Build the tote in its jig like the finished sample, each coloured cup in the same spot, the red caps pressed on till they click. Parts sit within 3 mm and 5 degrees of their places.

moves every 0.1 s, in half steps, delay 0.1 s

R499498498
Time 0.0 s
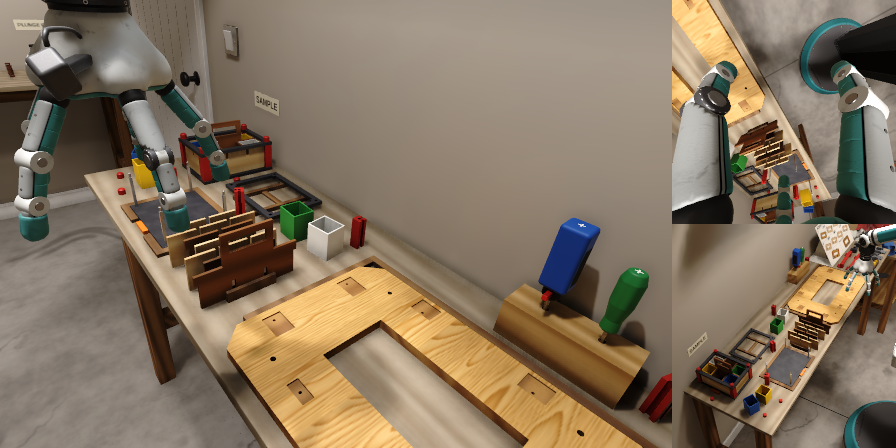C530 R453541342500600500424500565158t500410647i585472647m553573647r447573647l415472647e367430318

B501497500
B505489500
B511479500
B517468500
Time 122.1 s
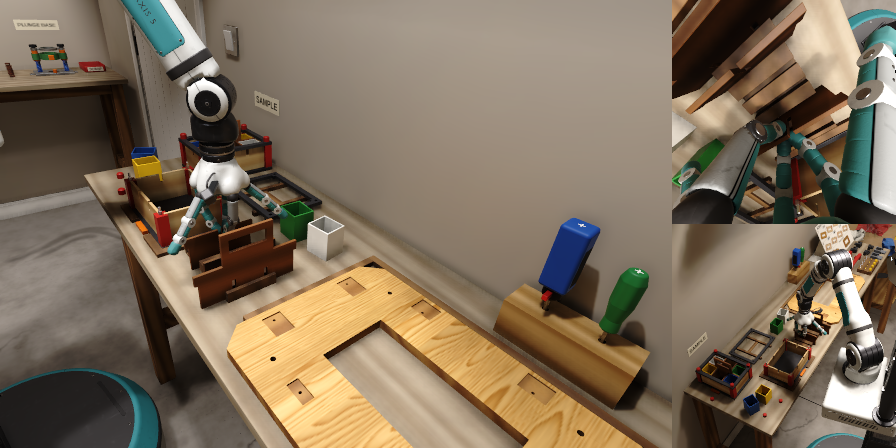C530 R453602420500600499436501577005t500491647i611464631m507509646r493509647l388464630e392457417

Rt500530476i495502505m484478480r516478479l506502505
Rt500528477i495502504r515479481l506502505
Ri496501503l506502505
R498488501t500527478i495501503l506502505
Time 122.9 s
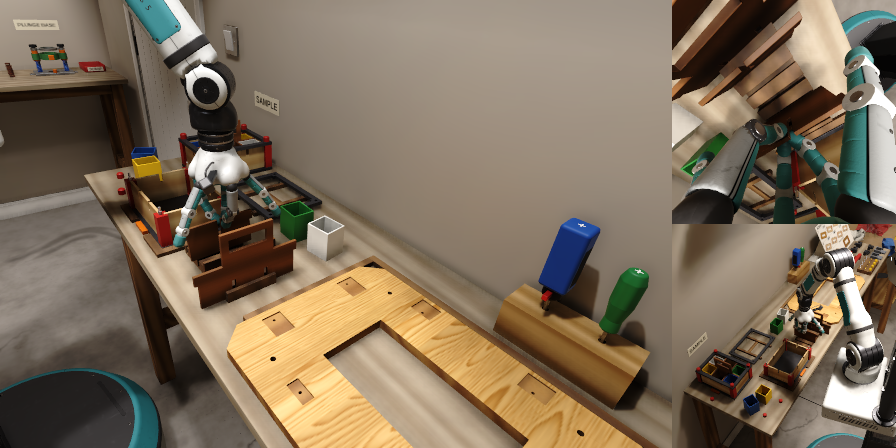C530 R453595420500600499436501577002t500493645i597469642m506508646r494508646l403468641e388454417

hold
R497498499501500502500l505502503
hold
hold
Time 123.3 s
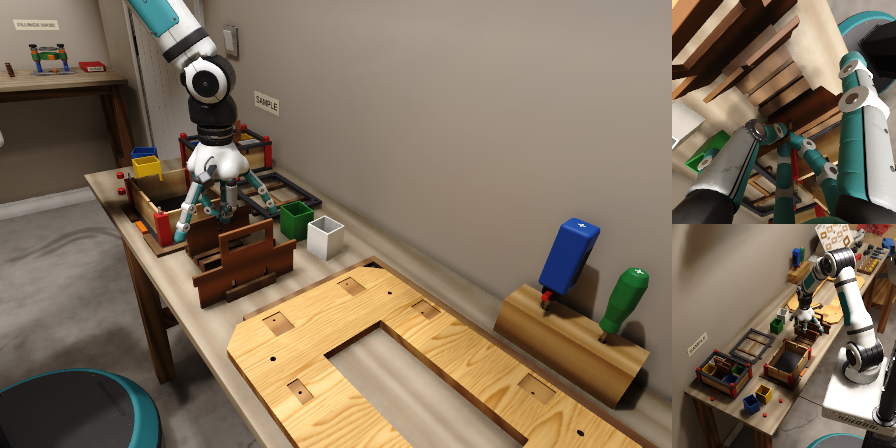C530 R453594420499600500436500577002t500493645i594469643m506508646r494508646l409470645e388453417

R497478499
R498456501
R495430504
R484416515
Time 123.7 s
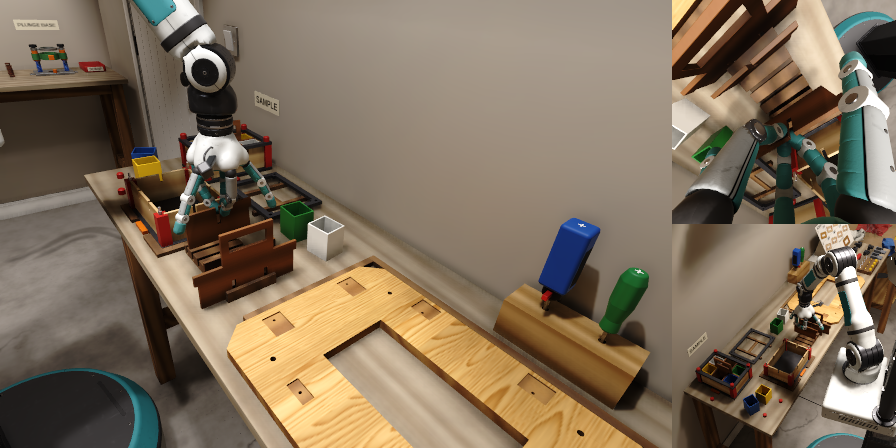C530 R453588420499600500436500577002t500493645i594469643m506508646r494508646l410471645e385451417

R460428541
R436452567501498502500
R423476583500498504500
R420492586
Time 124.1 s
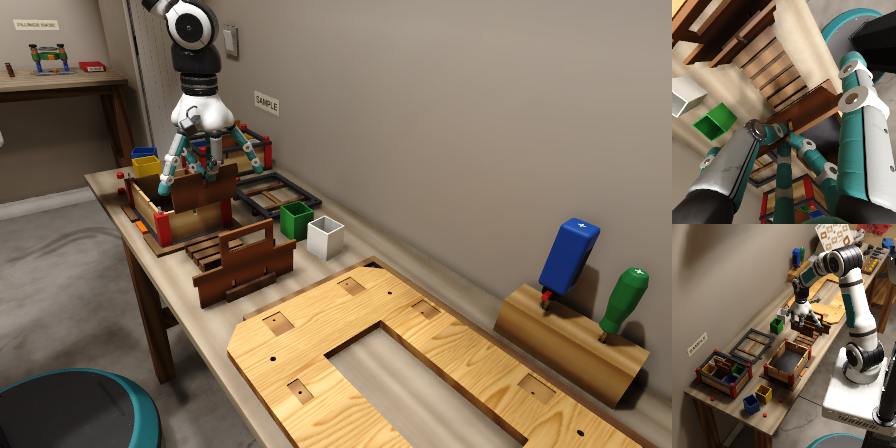C530 R441575433499600499435500576002t500493645i594469643m506508646r494508646l410471645e370441421

R421504586501500504500
R429508578502500506500
R445518557
R463526538
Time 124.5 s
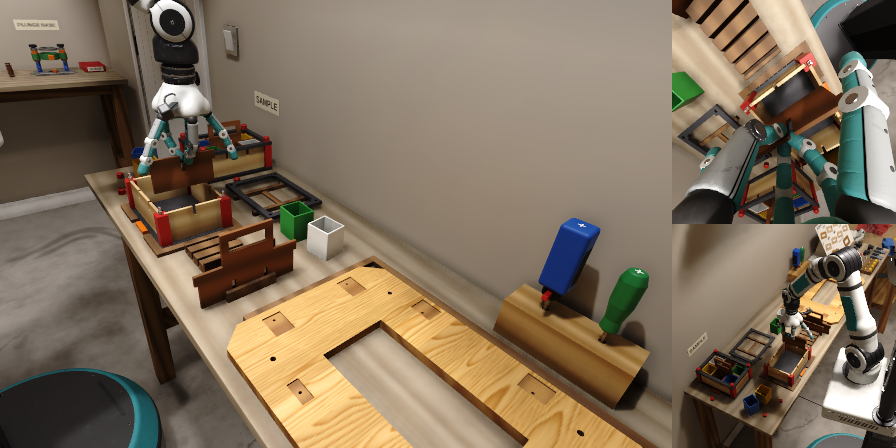C530 R426577450496600499435498576002t500493645i594469643m506508646r494508646l410471645e365439427

R481524518
R493516505
Rt500526479m485478481r514478481
R499500498
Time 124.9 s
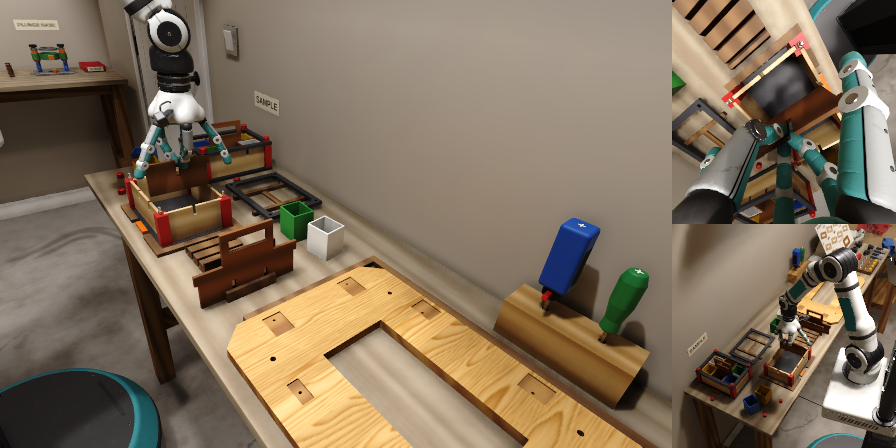C530 R424581452496600500435497576002t500493645i594469643m506508646r494508646l410471645e366440429

hold
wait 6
R500504496
R500508496
R499506498500498500500
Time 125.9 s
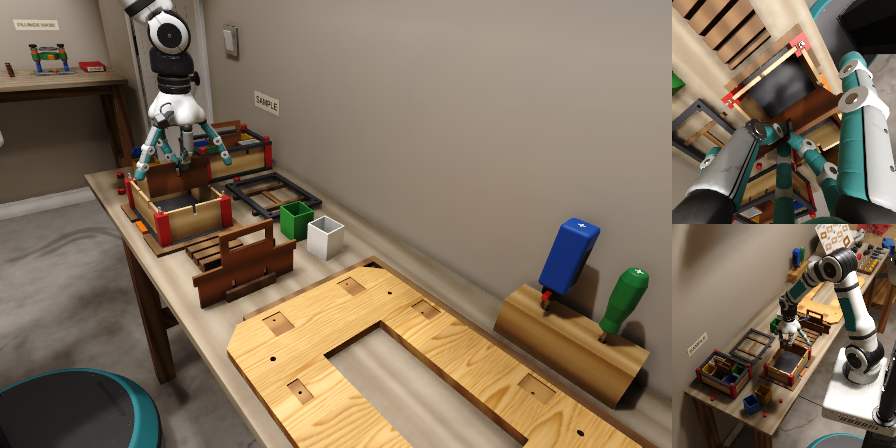C530 R424582452496600500435497576002t500493645i594469643m506508646r494508646l410471645e367440429

hold
hold
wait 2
R499500498
R499504498499500498500
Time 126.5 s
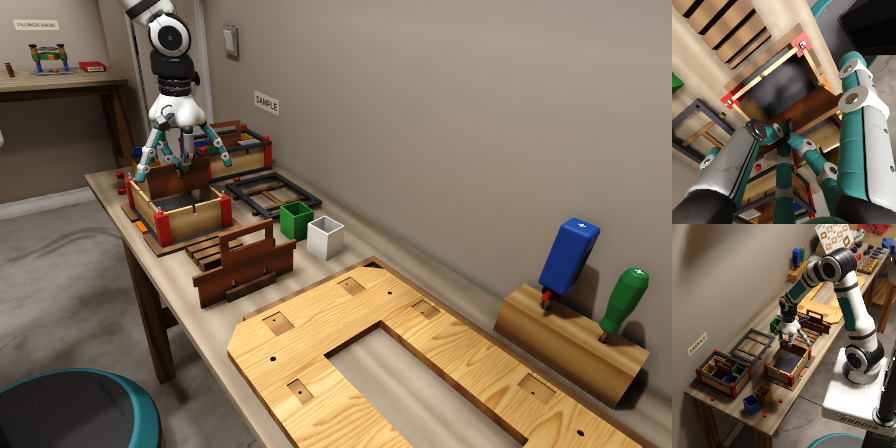C530 R424583452496600500435497576002t500493645i594469643m506508646r494508646l410471645e368441429

R499508498
R497510499
R497508499
hold
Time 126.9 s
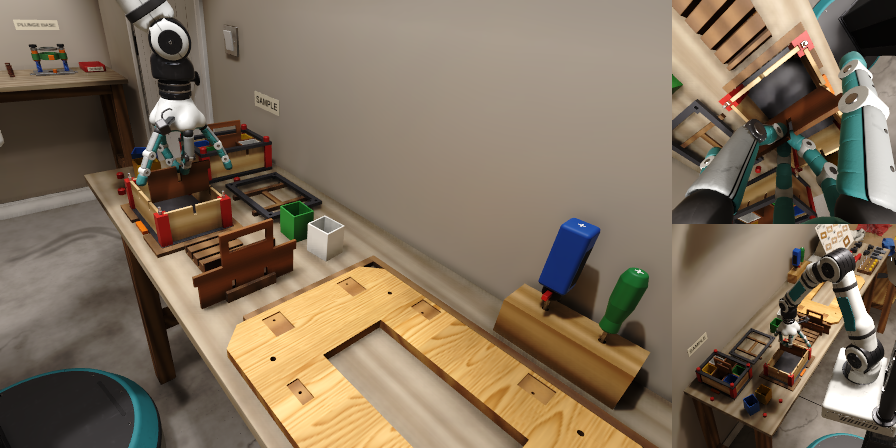C530 R424585452497600499435498576002t500493645i594469643m506508646r494508646l410471645e369441430

R499498496
hold
Rm486478481r514478480
R497506499
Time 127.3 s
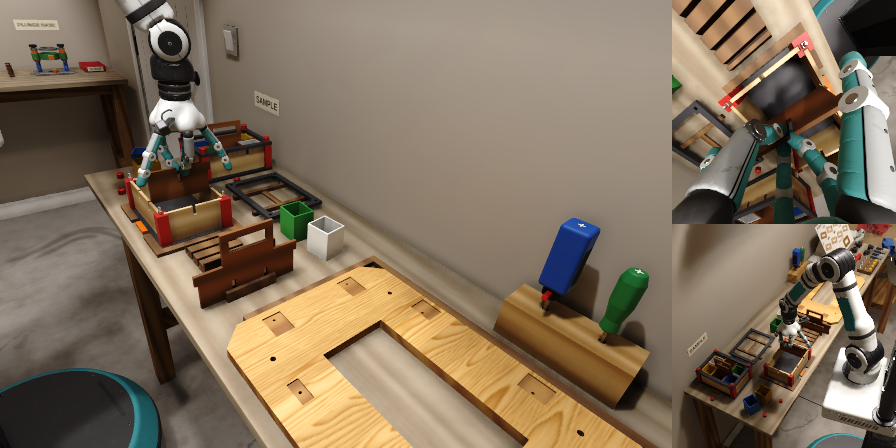C530 R424585452496600499435498576002t500492645i594469643m506508646r494508646l410471645e369441430

R497516499
R499528498
R499536498501502502500
R499536498
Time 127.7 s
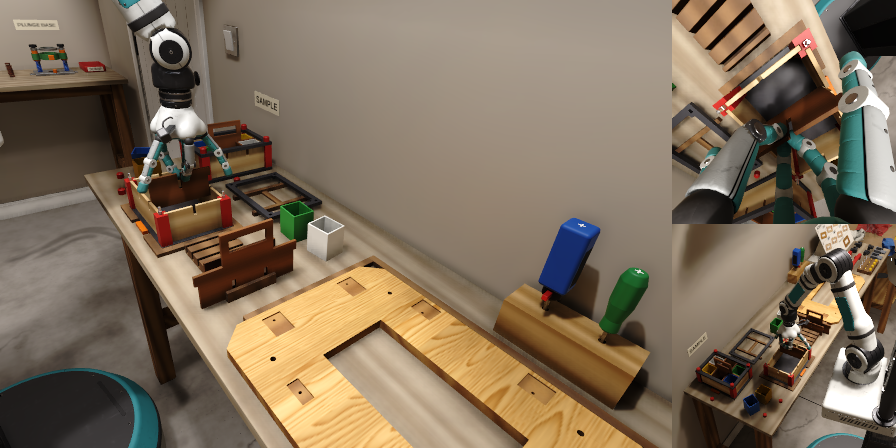C530 R424591452496600499435498576002t500492645i594469643m506508646r494508646l410471645e373444431

R499530498500500500500
R499520498
hold
hold
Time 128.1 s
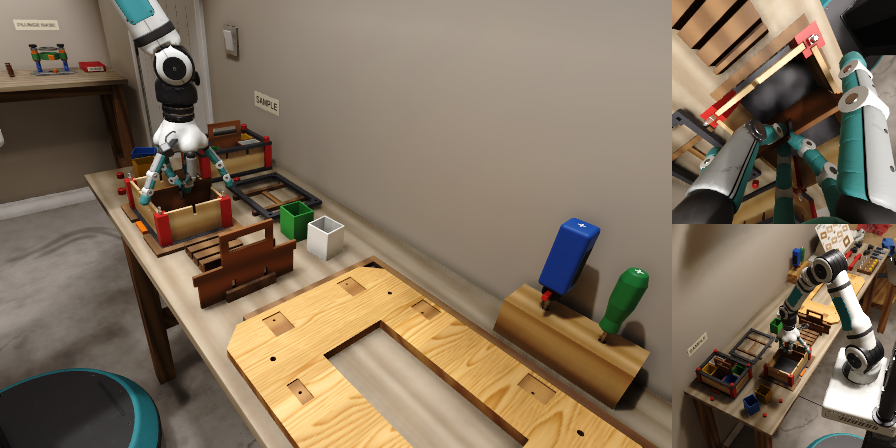C530 R424595452495600499435498576002t500492645i594469643m506508646r494508646l410471645e376447432

hold
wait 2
R497502499
R497504499
R498506501
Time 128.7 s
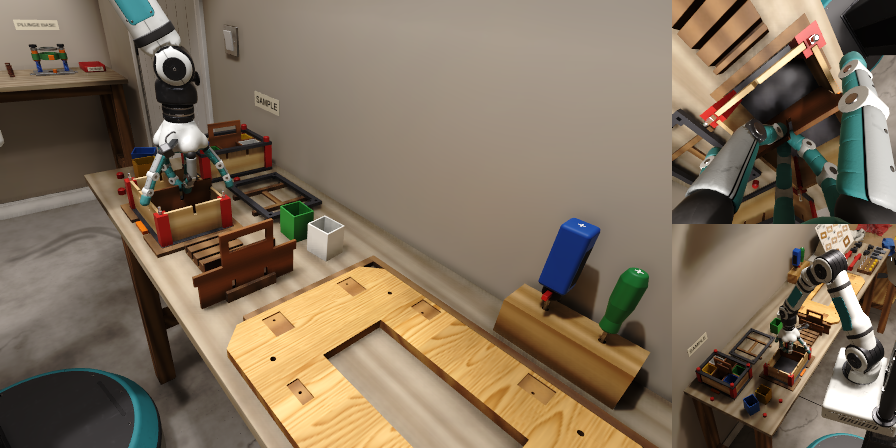C530 R424596452496600499435498576002t500492645i594469643m506508646r494508646l410471645e377447433

R500508500
R499506498
R499498498
hold
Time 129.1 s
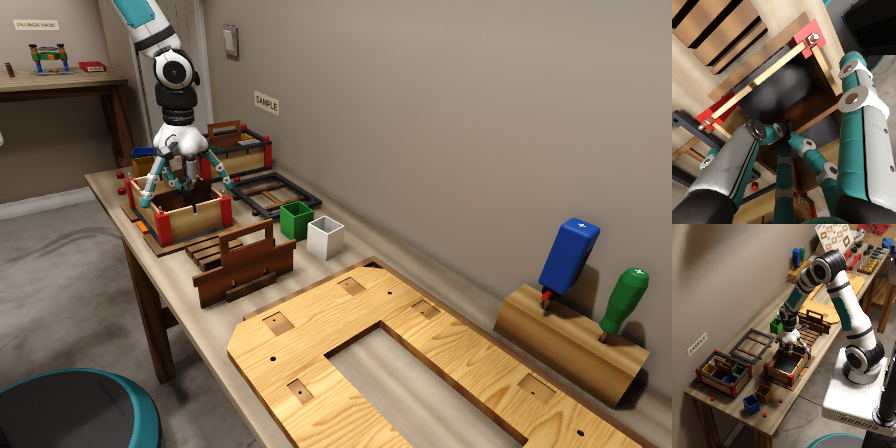C530 R424597452496600499435498576002t500492645i594469643m506508646r495508645l410471645e377447433

hold
hold
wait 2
R499490498
R499482498
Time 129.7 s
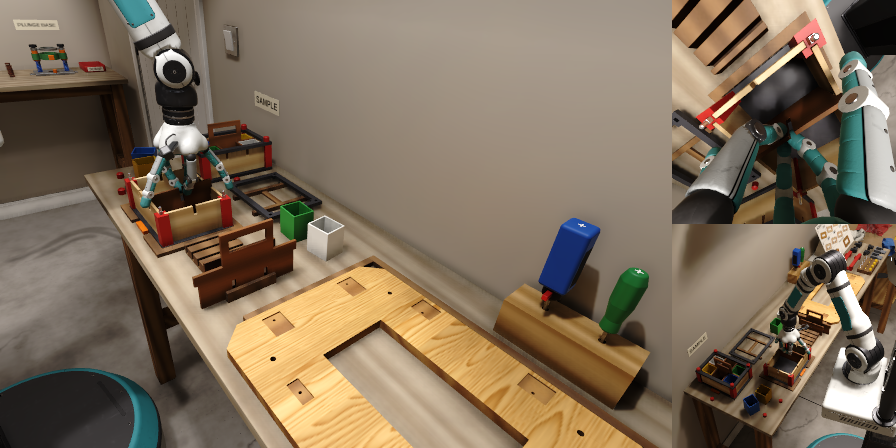C530 R424596452496600499435498576002t500492645i594469643m506508646r495508645l410471645e377447433

Rt501526480m486477481
R497494499
hold
hold
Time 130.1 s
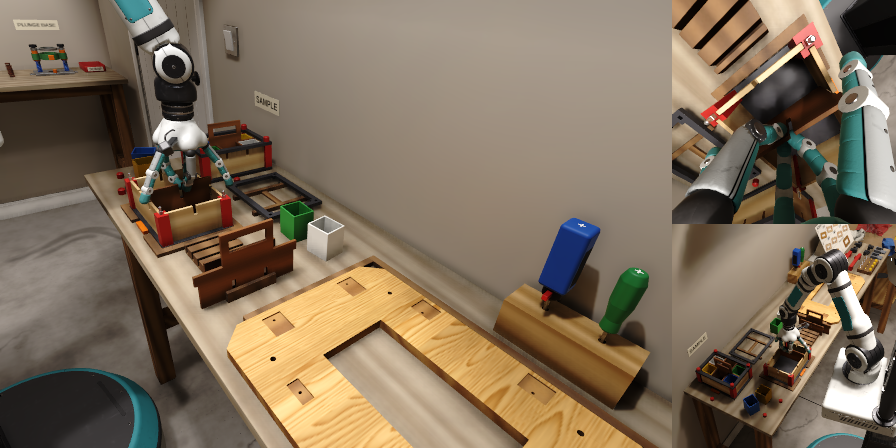C530 R424594452496600499435498576002t500492646i594469643m506508646r495508645l410471645e375446432

hold
R499500498499500503500
R502506499
R501508502499500503500
R499506503
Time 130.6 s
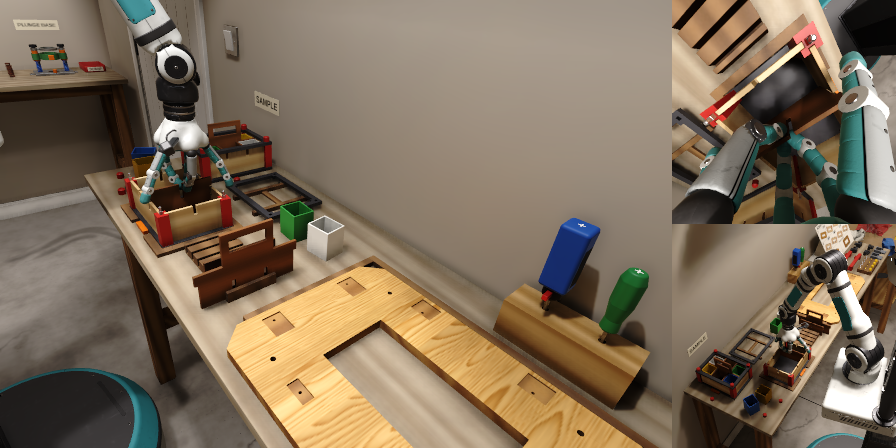C530 R424595452494600499435497576002t500492646i594469643m506508646r494508645l410471645e377447433

hold
hold
R499502498
R500502496
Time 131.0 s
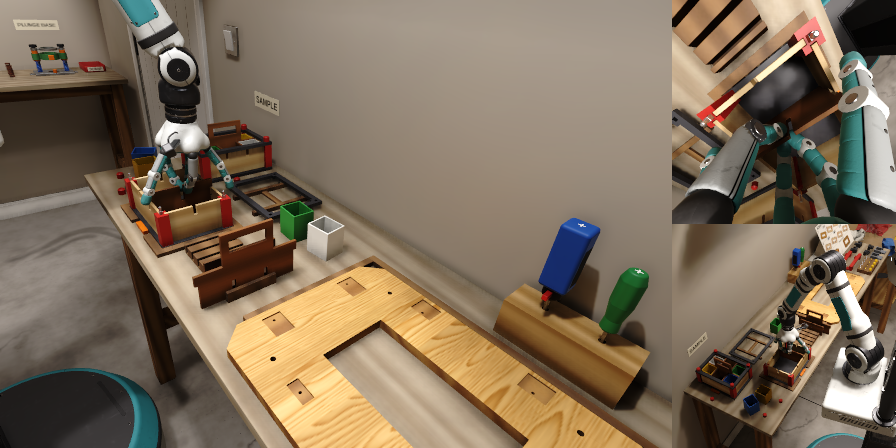C530 R424596453494600498435497576002t500492646i594469643m506508646r495508645l410471645e377448433

R499498498
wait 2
Rt501526479m486477480r513477480
Rt501526479
Rt501526479
Rt501526479
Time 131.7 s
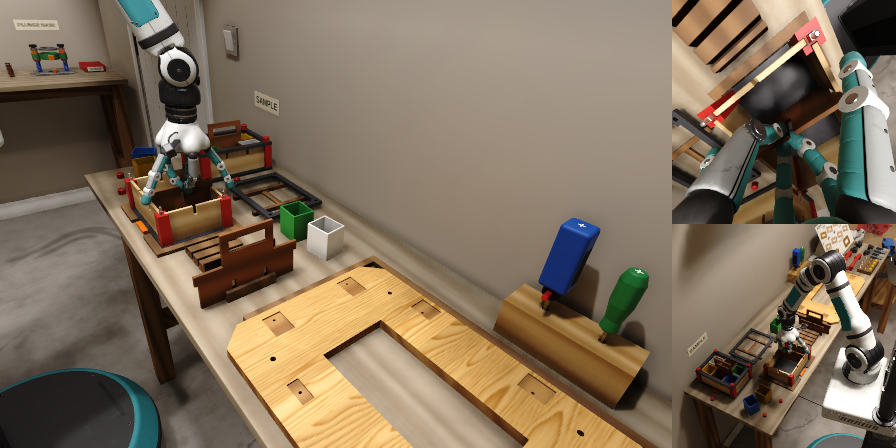C530 R424596453494600498435497576002t500492646i594469643m506507646r494508645l410471645e377447433

R499496498t501526479
R497492499t501527479
R497492499t501527480
Rt501527479
Rt501527479
